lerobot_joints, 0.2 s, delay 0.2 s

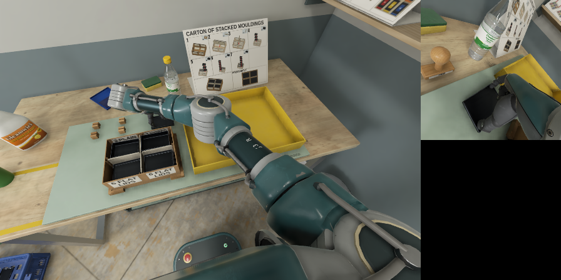R joints 74 -9 -89 44 43 -99 116, 649 60 30, 0 -1 -100, 46 -89 1, 56, tips 14 -2 124, 20 93 126, 6 44 74, -10 40 66, -21 39 59. Torso joints 649. Base. Camera 124 -19 579, 54 -15 -83, -26 -97 0
{"j1.pos": 74.1, "j2.pos": -9.0, "j3.pos": -88.6, "j4.pos": 43.5, "j5.pos": 42.6, "j6.pos": -98.6, "j7.pos": 116.3, "grip.pos": 58, "thumb_x.pos": 14.4, "thumb_y.pos": -2.4, "thumb_z.pos": 124.1, "index_x.pos": 20.4, "index_y.pos": 93.1, "index_z.pos": 125.7, "middle_x.pos": 6.3, "middle_y.pos": 43.6, "middle_z.pos": 73.8, "ring_x.pos": -9.8, "ring_y.pos": 40.1, "ring_z.pos": 65.9, "little_x.pos": -21.0, "little_y.pos": 39.0, "little_z.pos": 59.3, "t1.pos": 648.9, "forward.pos": 0.0, "left.pos": 0.0, "turn_left.pos": 0.0}

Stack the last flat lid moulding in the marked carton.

{"j1.pos": 74.4, "j2.pos": -8.8, "j3.pos": -88.4, "j4.pos": 43.9, "j5.pos": 42.7, "j6.pos": -99.0, "j7.pos": 116.3, "grip.pos": 75, "thumb_x.pos": 14.6, "thumb_y.pos": -14.2, "thumb_z.pos": 121.3, "index_x.pos": 20.8, "index_y.pos": 103.2, "index_z.pos": 123.7, "middle_x.pos": 6.3, "middle_y.pos": 43.6, "middle_z.pos": 73.9, "ring_x.pos": -9.9, "ring_y.pos": 40.1, "ring_z.pos": 65.7, "little_x.pos": -21.6, "little_y.pos": 39.0, "little_z.pos": 59.4, "t1.pos": 648.8, "forward.pos": 0.0, "left.pos": 0.0, "turn_left.pos": 0.0}
